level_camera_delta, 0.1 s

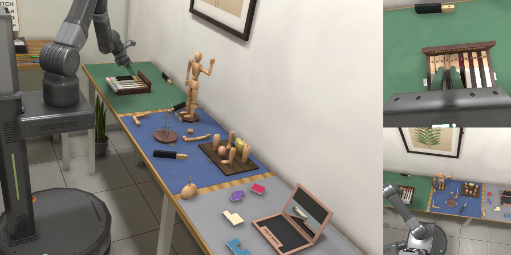R -233 725 1853, 48 84 24, 46 -1 -89, 16. Base. Camera 799, 6 48 87, 99 -13 0

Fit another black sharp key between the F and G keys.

R516480512503513494512 B500500500
